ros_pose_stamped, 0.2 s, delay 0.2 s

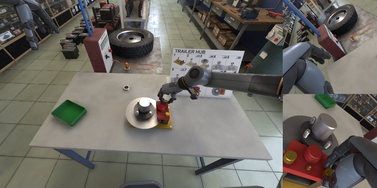R 520 -153 967, 0 0 -100, 31 95 0, 15, tips 17 30 123, 25 61 125, 6 62 125, -13 40 67. L 529 296 1316, 0 0 -100, -100 0 0, 96, tips 17 13 122, 29 -106 123, 6 -107 125, -18 -107 121. Head -2 49. Camera 128 -3 1479, 66 -2 -75, -4 -100 0
right_pose: {position: {x: 0.5201, y: -0.1532, z: 0.9667}, orientation: {x: -0.159, y: -0.987, z: -0.001, w: 0.000}}
right_gripper: {position: 0.0151}
right_thumb: {thumb_x: 0.0167, thumb_y: 0.0300, thumb_z: 0.1233}
right_index: {index_x: 0.0248, index_y: 0.0612, index_z: 0.1247}
right_middle: {middle_x: 0.0056, middle_y: 0.0618, middle_z: 0.1245}
right_ring: {ring_x: -0.0131, ring_y: 0.0404, ring_z: 0.0667}
left_pose: {position: {x: 0.5294, y: 0.2963, z: 1.3162}, orientation: {x: 0.707, y: -0.707, z: 0.000, w: 0.000}}
left_gripper: {position: 0.0960}
left_thumb: {thumb_x: 0.0169, thumb_y: 0.0127, thumb_z: 0.1219}
left_index: {index_x: 0.0291, index_y: -0.1060, index_z: 0.1235}
left_middle: {middle_x: 0.0056, middle_y: -0.1069, middle_z: 0.1246}
left_ring: {ring_x: -0.0180, ring_y: -0.1070, ring_z: 0.1210}
head: {pan: -0.037, tilt: 0.851}

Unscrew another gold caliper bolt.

right_pose: {position: {x: 0.5212, y: -0.1550, z: 0.9655}, orientation: {x: 0.080, y: -0.997, z: 0.002, w: -0.003}}
right_gripper: {position: 0.0000}
right_thumb: {thumb_x: 0.0183, thumb_y: 0.0496, thumb_z: 0.1170}
right_index: {index_x: 0.0238, index_y: 0.0525, index_z: 0.1215}
right_middle: {middle_x: 0.0056, middle_y: 0.0507, middle_z: 0.1206}
right_ring: {ring_x: -0.0132, ring_y: 0.0404, ring_z: 0.0624}
left_pose: {position: {x: 0.5294, y: 0.2960, z: 1.3163}, orientation: {x: 0.707, y: -0.707, z: 0.000, w: 0.000}}
